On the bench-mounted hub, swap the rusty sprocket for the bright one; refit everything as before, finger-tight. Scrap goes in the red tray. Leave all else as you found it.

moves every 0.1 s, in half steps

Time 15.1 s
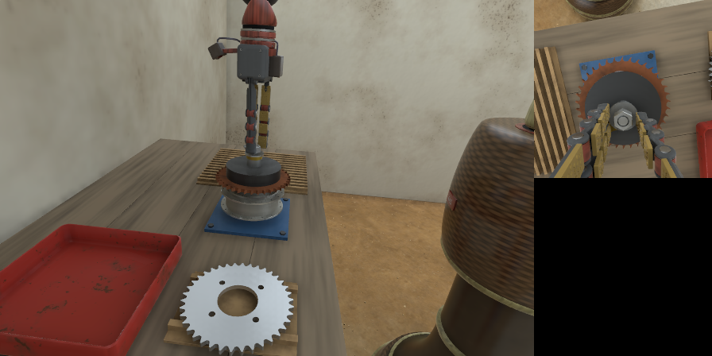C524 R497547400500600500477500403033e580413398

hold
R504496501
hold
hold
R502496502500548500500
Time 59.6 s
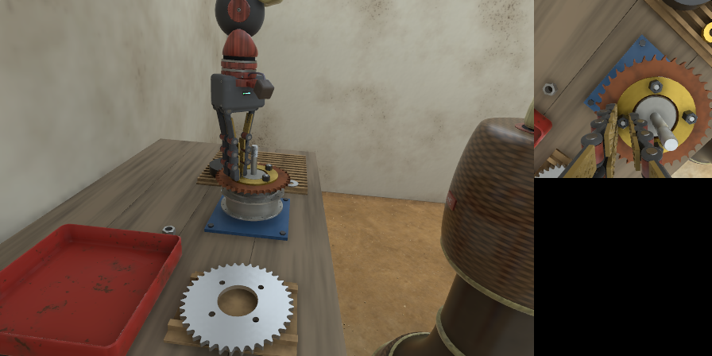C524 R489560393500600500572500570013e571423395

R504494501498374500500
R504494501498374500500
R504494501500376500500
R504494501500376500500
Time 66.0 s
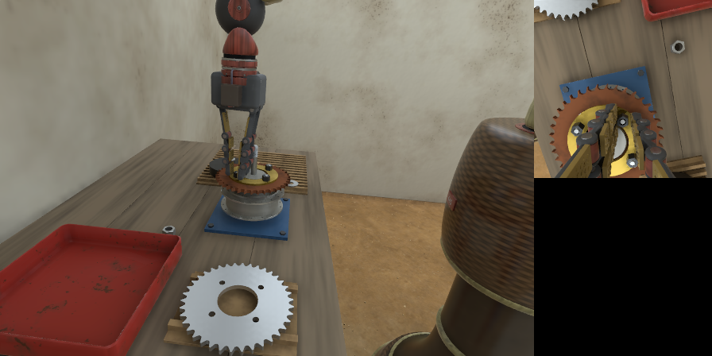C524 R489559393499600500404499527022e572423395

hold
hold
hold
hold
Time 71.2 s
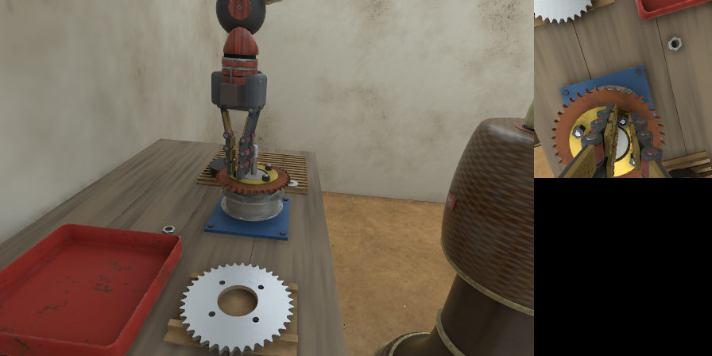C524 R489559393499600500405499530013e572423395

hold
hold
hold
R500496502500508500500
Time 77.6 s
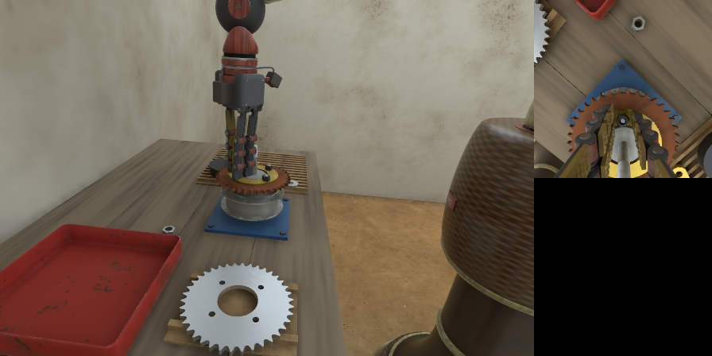C524 R489559393500600500444500583022e572423395

R502496502500618500500
R504496501500616500500
R504496501500616500500
R502496502500616500500
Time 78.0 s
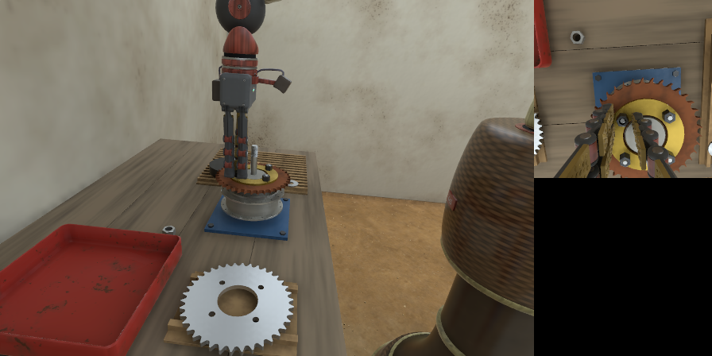C524 R489559393500600500522500598022e572423395

R502496502500618500500
R502496502500618500500
R502496502500616500500
R502496500500616500500
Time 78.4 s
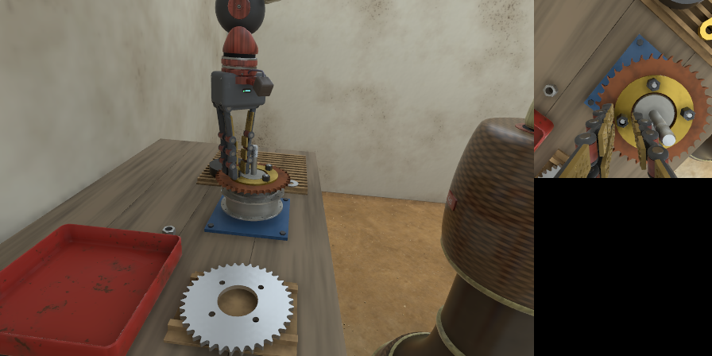C524 R489559393500600500586500551022e572423395

R502496500500616500500
R502496502500616500500
R504496501500616500500
R504496501500618500500
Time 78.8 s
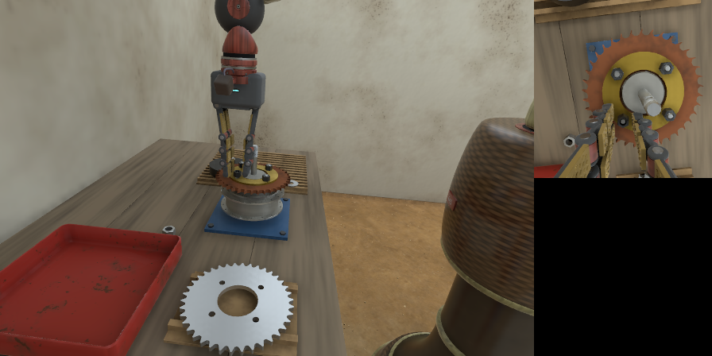C524 R489559393500600500596500473022e572423395

R504496499500610500487
R504496499500572500500
hold
hold
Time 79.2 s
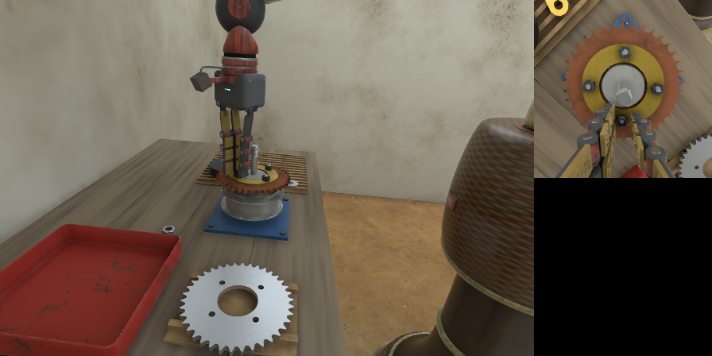C524 R490559393500600500569500428016e572423395

R502496502500500500500
hold
R504496501500492500500
R504496501500452502496
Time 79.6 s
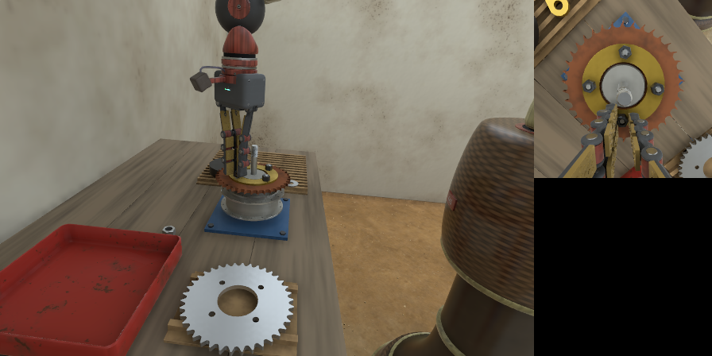C524 R490559393500600500570500429013e572423395

R504496501500406502504
R504496501500380500500
R505496503500376500500
R505496503500376500500
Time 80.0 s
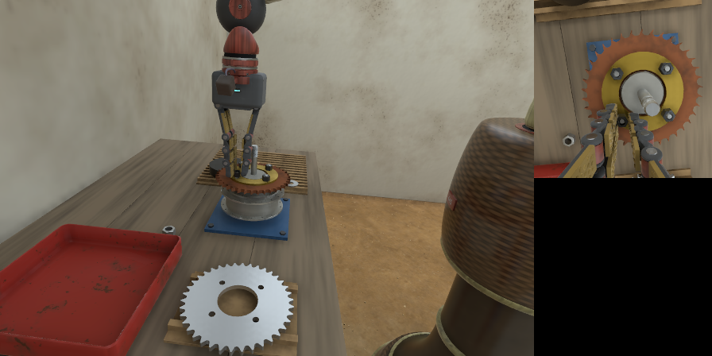C524 R490559393499600500600501494013e572423395

R505496503500374500500
R503496504500374498500
R503496504500376498500
R503496504500376500500
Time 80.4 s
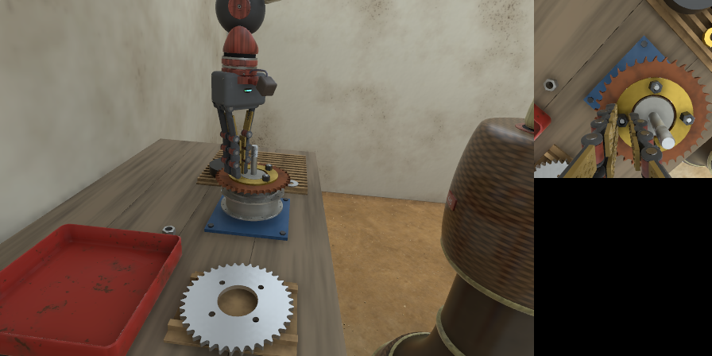C524 R489559393500600500569500573013e572423395

R502496502500374500500
R502496502500374500500
R502496502500374500500
R502496502498376500500
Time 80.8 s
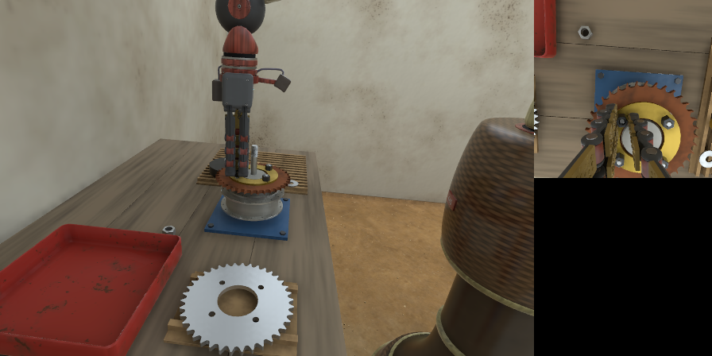C524 R489559393499600500488500599013e572423395

R502496502500376500500
R502496502500374500500
R502496502500382500500
R502494502500424500500
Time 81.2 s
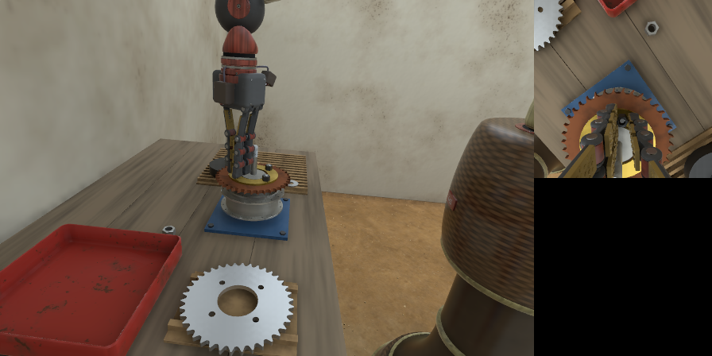C524 R489559393500600500417500556013e572423395

R502492502500468500500
hold
R502492502
hold
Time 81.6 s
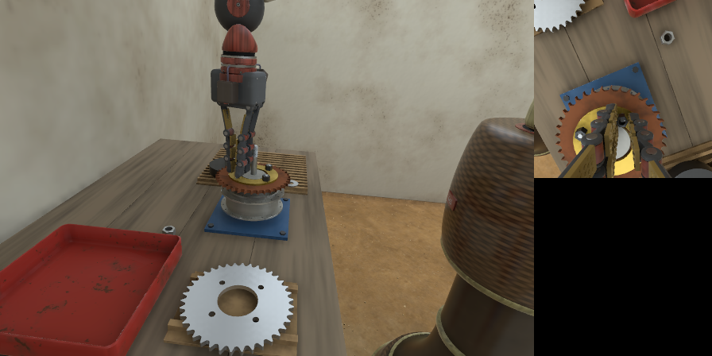C524 R489558393500600500410500544013e572423395

hold
hold
R502484502
R502470502
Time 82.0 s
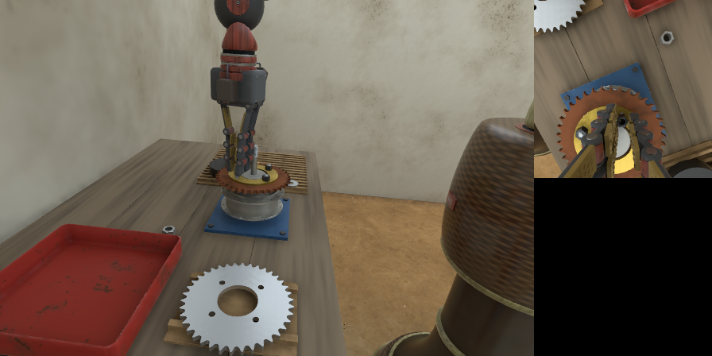C524 R489557393500600500410500544013e572422395

R502444502
R503426504
R491424516500504500500
R477442530500510498500
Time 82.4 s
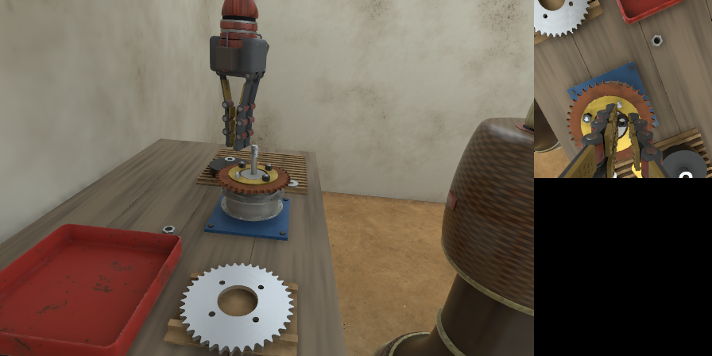C524 R488543395499600500411499546013e576416395

R456490552500514498500
R441534567500514500500
R436562576500512500500
R436564576500512502500
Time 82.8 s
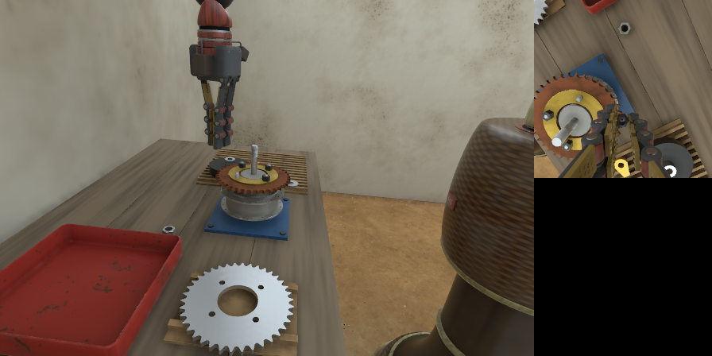C524 R476550408501600500415501553013e568426401

R440562574501514504500
R443564571501514504500
R452578561501514504500
R462594547500514502500
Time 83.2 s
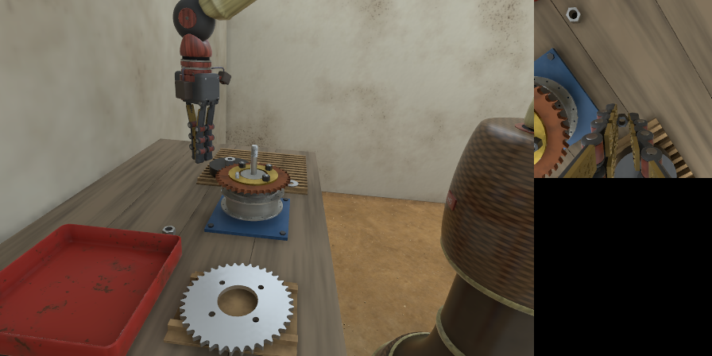C524 R464565421501600499421501561013e558444409

R479602528502512502500
R492594514503510504500
R503574504
R504548499
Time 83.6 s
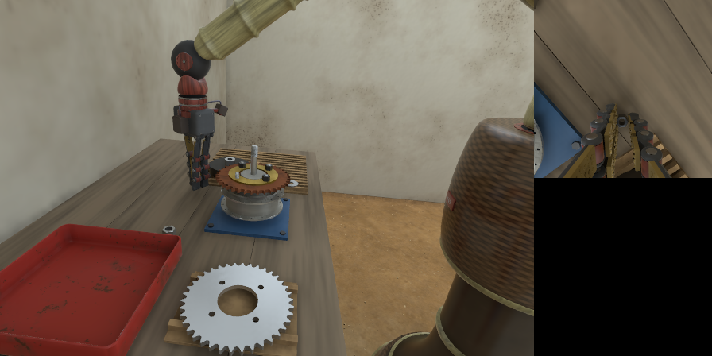C524 R462583424500600500425500566013e553459411

R504524499
R504512499
hold
hold
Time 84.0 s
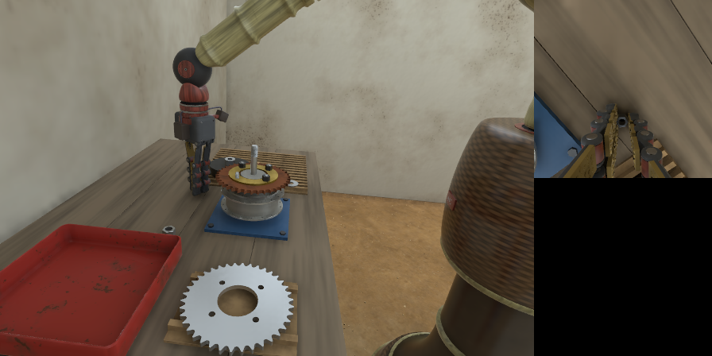C524 R462585424500600500425499566013e552461411

R502500502500500500510
R502500502500500500509
hold
hold
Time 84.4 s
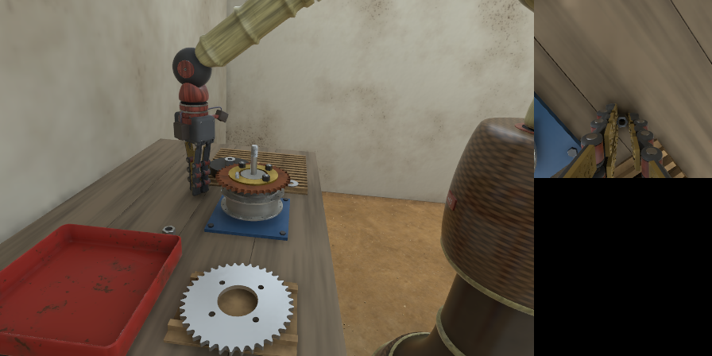C524 R462585424500600501425500566015e552462411

hold
hold
hold
hold
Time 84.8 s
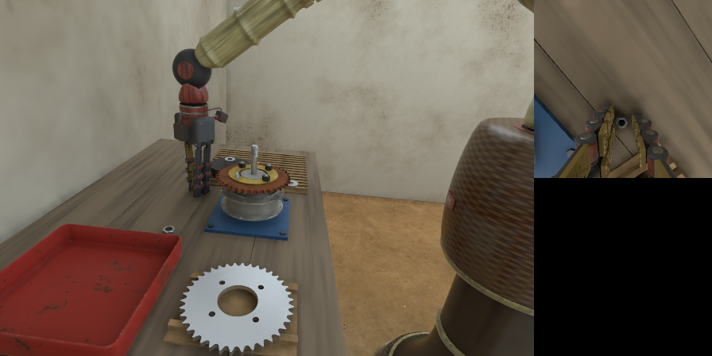C524 R462586424500600501425499566022e552462411

hold
hold
R504478499
R504456499
R504428499
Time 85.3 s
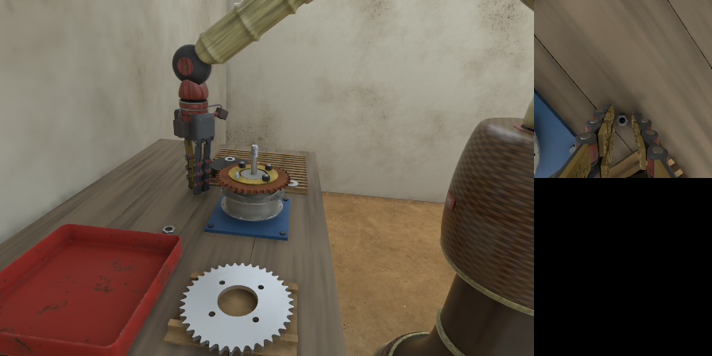C524 R462582424499600501425499566022e553459411

R512414498498498500500
R523402494498496500500
R540400487500496498500
R561410479500496498500
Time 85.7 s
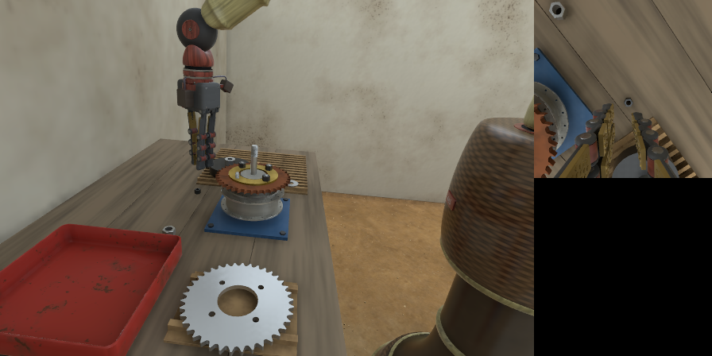C524 R466564422499600500423499564022e558443410

R576422472500496498500
R586432469
R586436469500496498500
R588438468
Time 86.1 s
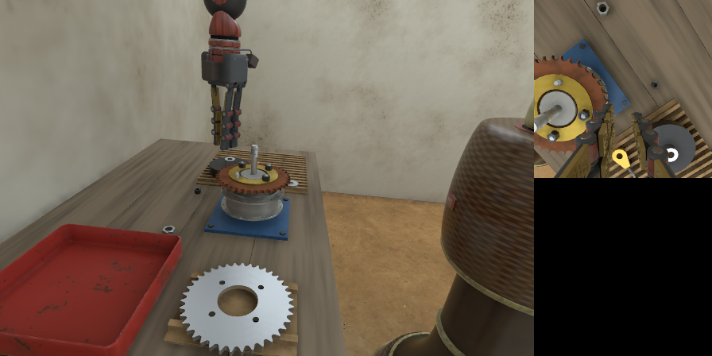C524 R482550416499600500422499563022e571424406

R590438468500496498503
R589438466
R588448468499496496500
R572490473499496496500
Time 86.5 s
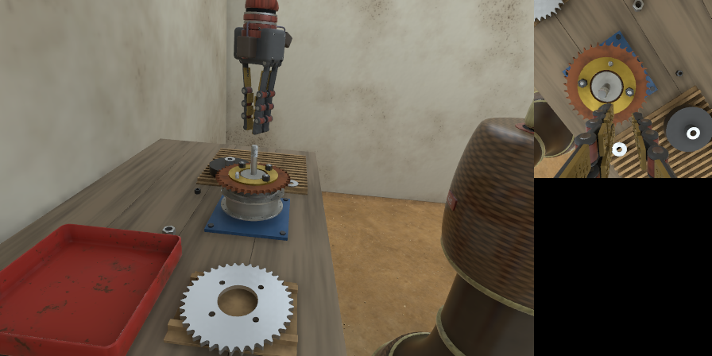C524 R499539409498600500421499561024e585408402

R553540480499496496500
R531570491
R510566498
R502550502
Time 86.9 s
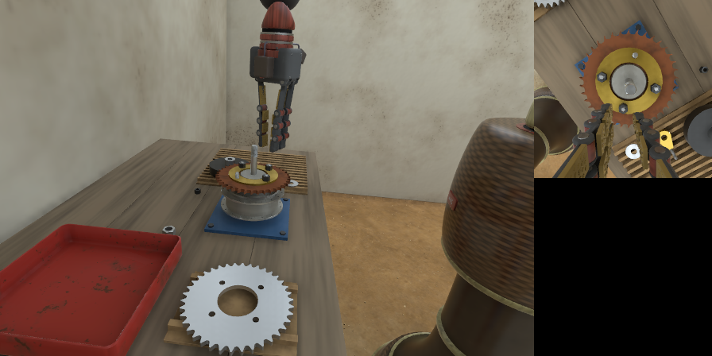C524 R506550406500600500419500559025e584411401

R504534501
R506516501
hold
hold
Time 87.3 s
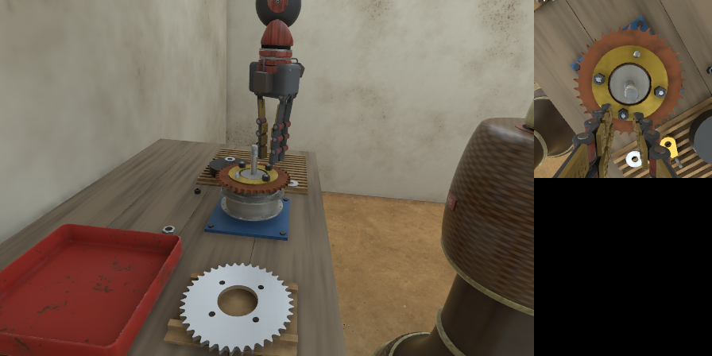C524 R506555406500600500419500559025e582413401

R502506502500498502500
R502514502500498502497
R502520502
R500516502
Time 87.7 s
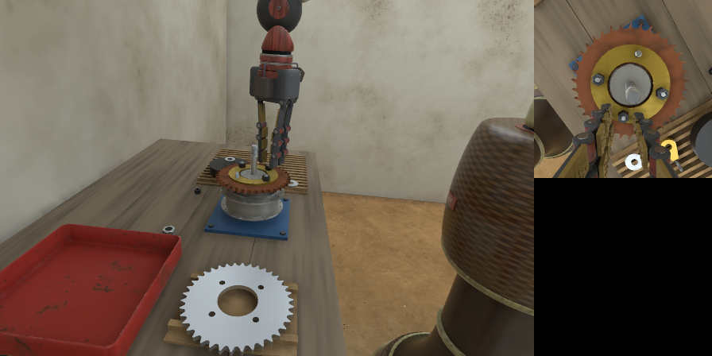C524 R506557406500600500419500559025e581414401

R502512502
R504506501
hold
hold
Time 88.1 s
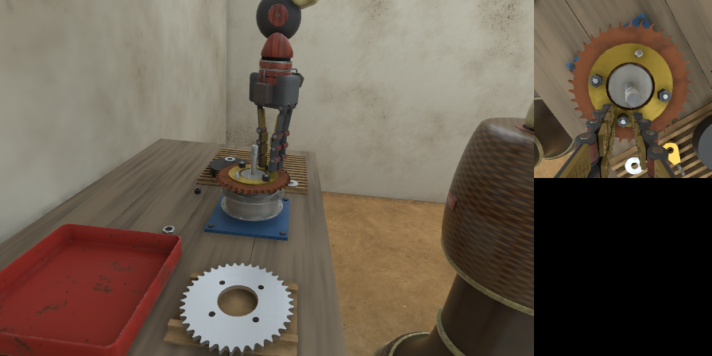C524 R506560406500600500419500559022e580416401

hold
R502496502500500500487
hold
hold
hold
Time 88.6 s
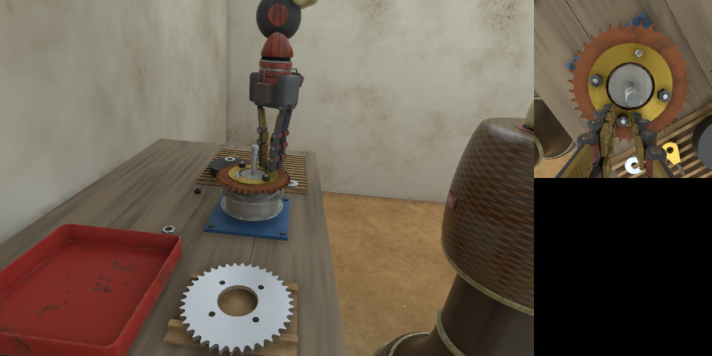C524 R506560406500600500419500559016e580416401

hold
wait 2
R502498502500500500495
hold
hold
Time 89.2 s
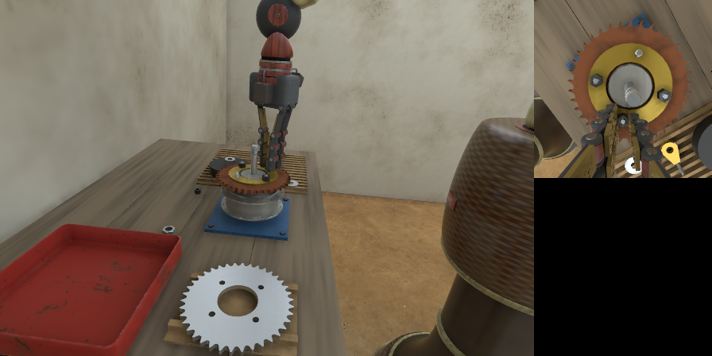C524 R506560406500600500419500559013e580416401

R502496502500458500500
R502496502500414500500
R502494500500390500500
R502494500500390500500
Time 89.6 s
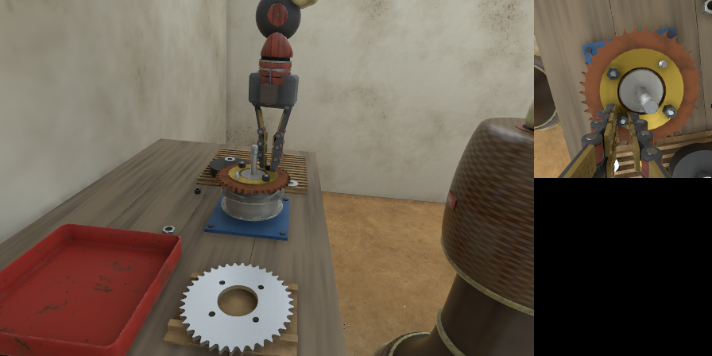C524 R506560406500600500401500515013e580416401

R502494500498390500500
R502494502498390500500
R504494501498390502500
R504494501500390502500
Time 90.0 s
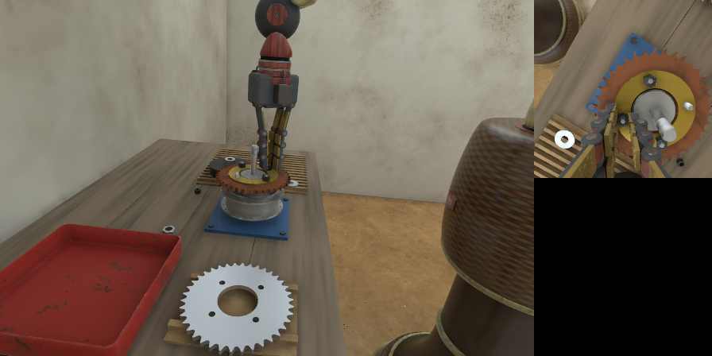C524 R506559406500600500418500442013e580416402

R504494501500390502500
R504494501500396500510
R504494501500432500509
R504494501500472500500
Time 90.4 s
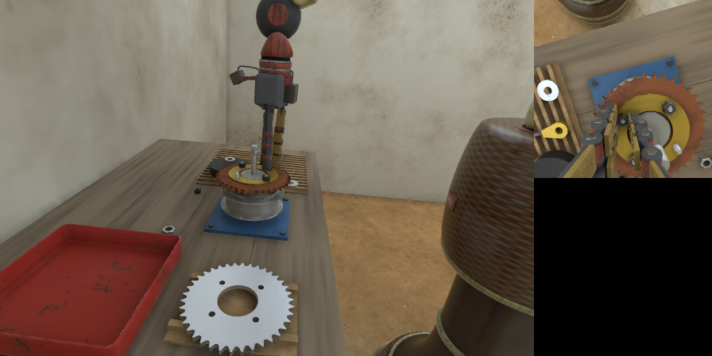C524 R506559406499600500471500404014e580415401

hold
R502498502500500500500
hold
R500498502500508500500
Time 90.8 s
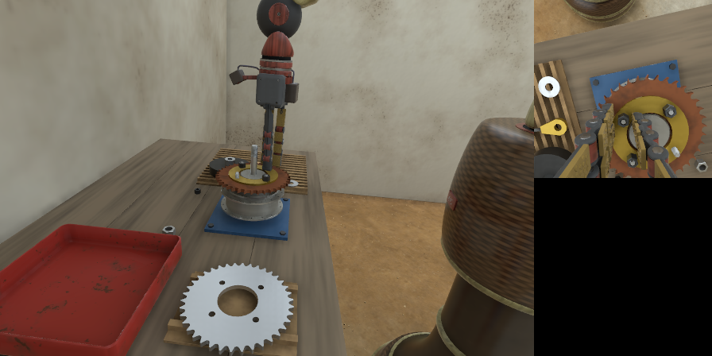C524 R506559406499600500474500404022e580416401

R502496502500548500500
R504496501500594500500
R504496501500620500500
R502496502500624500500
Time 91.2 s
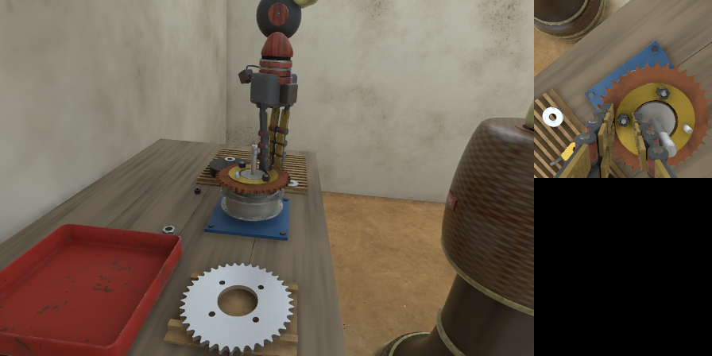C524 R506559406500600500428500430022e580415401

R502496502500624500500
R502498502500626500500
R502496500500626500500
R502496500500626500500
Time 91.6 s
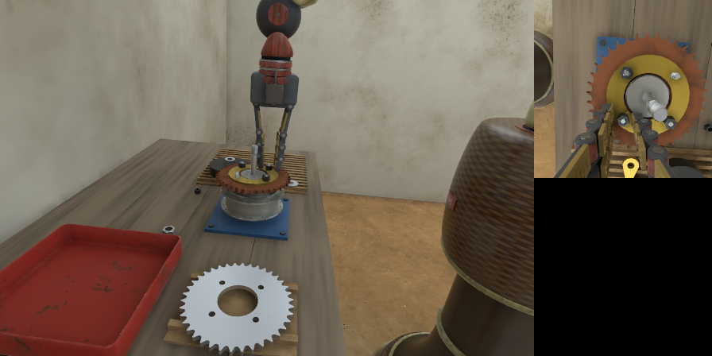C524 R506559406500600500401500510022e580416401

R502496502500624500500
R502498502500624500500
R503496504500626500500
R503496504500618500486
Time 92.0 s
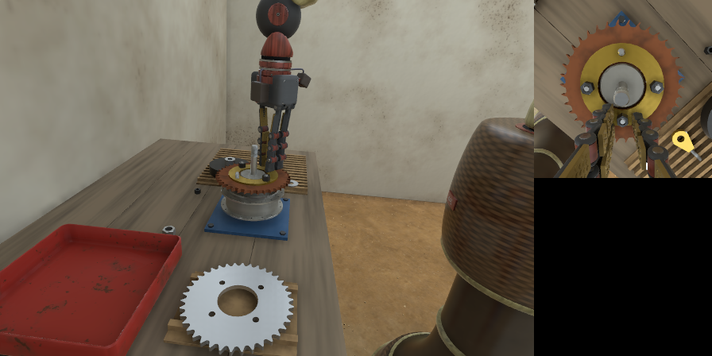C524 R506559406500600500444499583022e580416401

R503496504500576500500
R502496502500532500500
hold
hold
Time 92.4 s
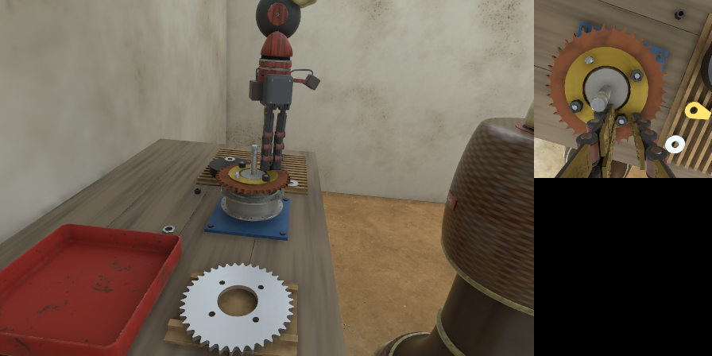C524 R506559407500600500475500597017e580416402

hold
hold
hold
R502496502500492500500
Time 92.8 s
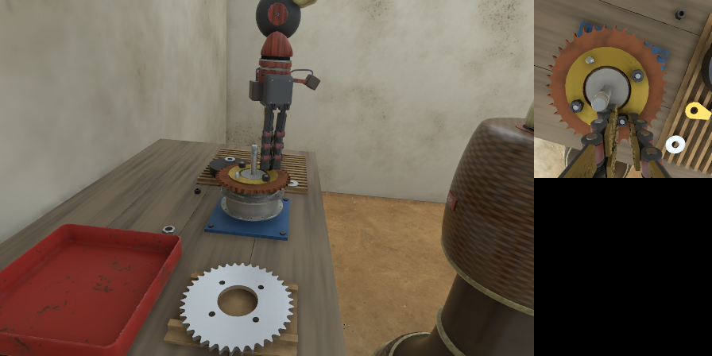C524 R506559406500600500475500597013e580416402

R502496502500452500500
R502496502500406500500
R500496502498380500500
R502496502498376500500
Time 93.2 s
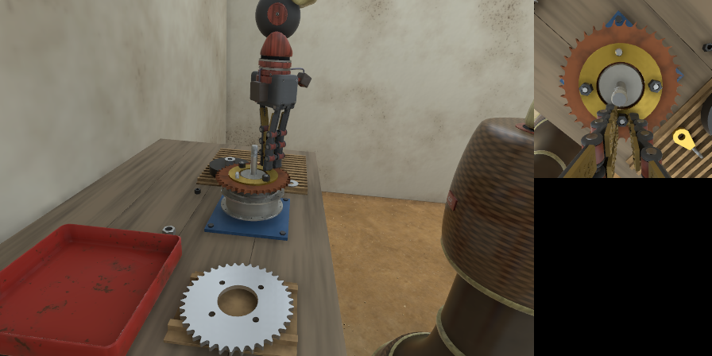C524 R506559406500600500429500571013e580416402

R502496502500376500500
R502496500500374502500
R502496500500374502500
R502496500500374502500
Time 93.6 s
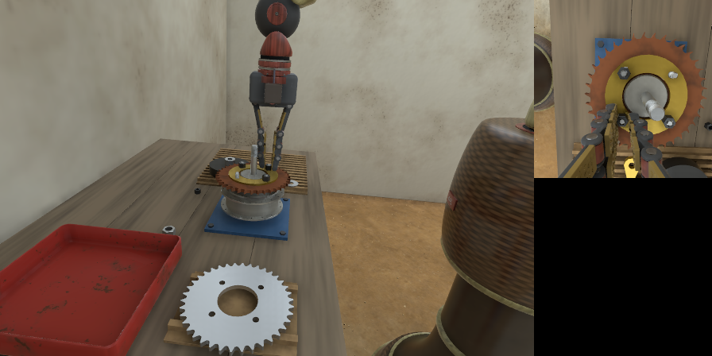C524 R505559406500600500400500491013e580416402

R502496502500374502500
R502496502500376500500
R502496502500376500500
R504496501500382500510
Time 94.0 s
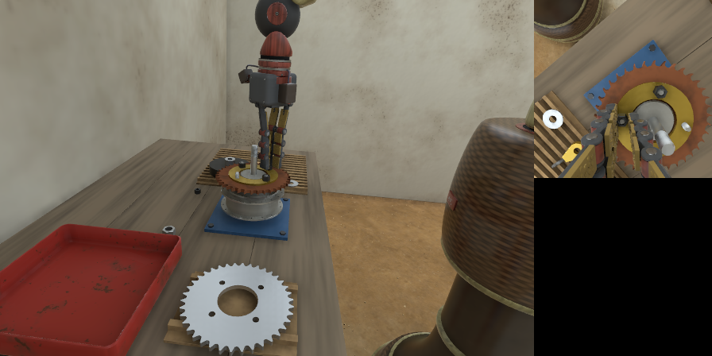C524 R506559406500600500442500418013e580416401

R502496502500422502509
hold
R502496502
R502496502500500500500
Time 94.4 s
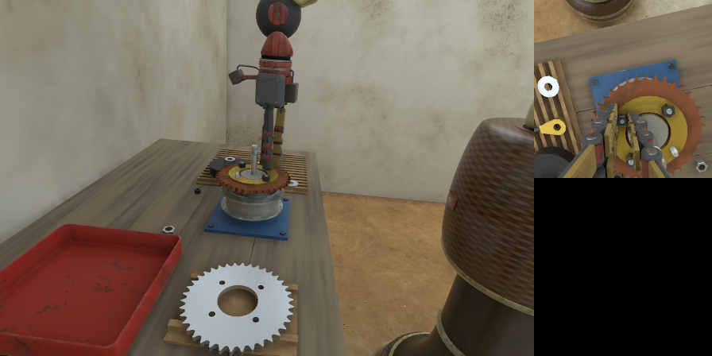C524 R506559406499600500474500404014e580416401

hold
hold
hold
R504496501500508500500
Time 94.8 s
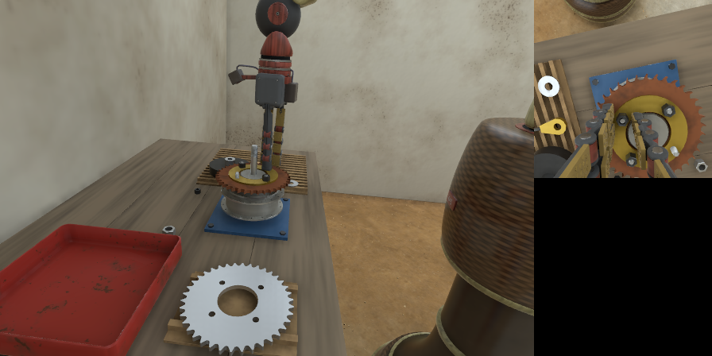C524 R506559406500600500474500403022e580416401

R502496502500550500500
R502498502500594500500
R502498502500620500500
R504498501500624500500
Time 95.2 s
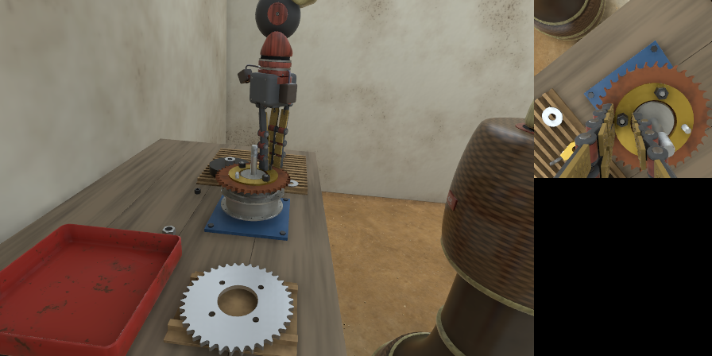C524 R506559406500600500428500430022e580416401

R502496500500624500500
R502496500500624500500
R502496502500626500500
R502496502500626500500
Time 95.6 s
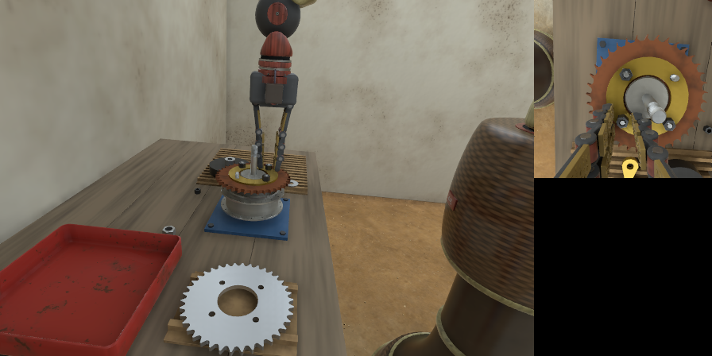C524 R506559406500600500400500510022e580416401

R502496502500626500500
R502496502500624500500
R505496503500624500500
R505496503500618500487
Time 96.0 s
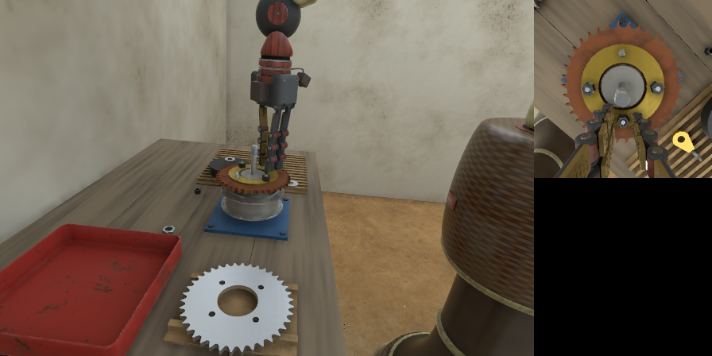C524 R506559406500600500443500582022e581416401

R503496504500578500500
R502496502500532500500
hold
hold
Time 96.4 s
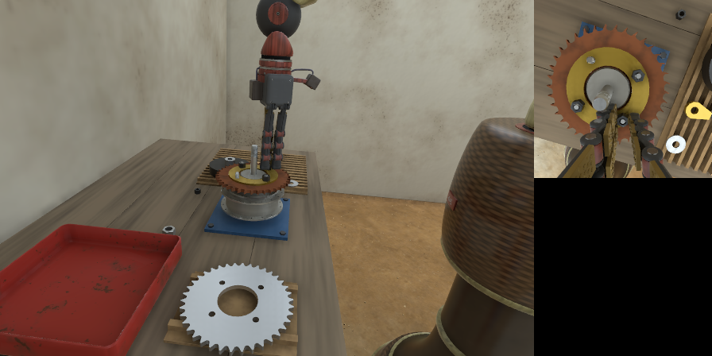C524 R506559406500600500475500597014e581415401

hold
R502498502500492500500
R502496502500452500500
R502496502500406500500
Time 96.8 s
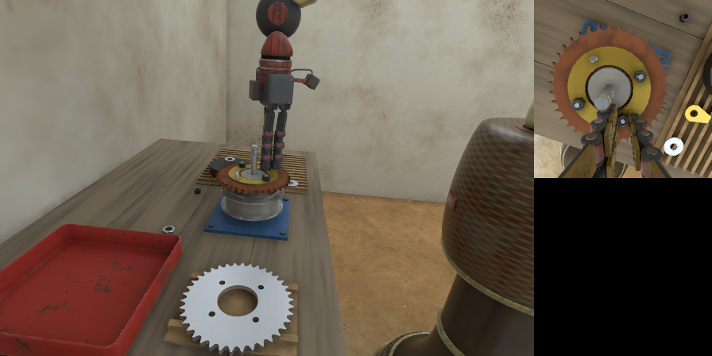C524 R506559406500600500464500593013e580416401

R502496502500380500500
R502496502500376500500
R502496502500376500500
R502496502500374500500
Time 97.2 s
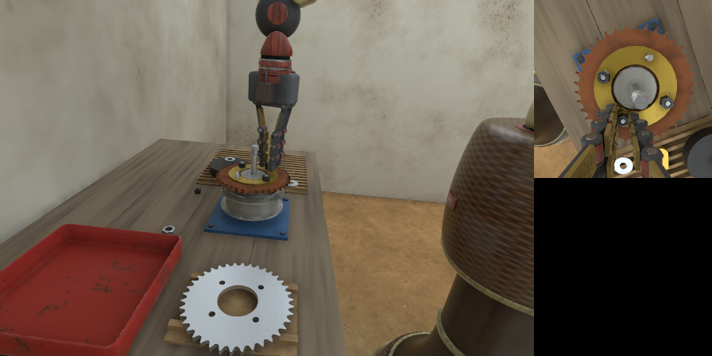C524 R506559406500600500406500534013e580416401

R502496502500374500500
R502496502498374500500
R502496502498376500500
R502496502500376502500
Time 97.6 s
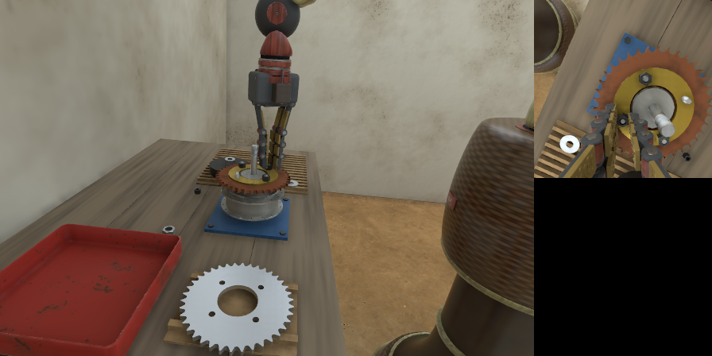C524 R506559406500600500413500450013e580416402

R502496502500374502500
R502496502500382502510
R502496502500424500509
R502496502500468500500
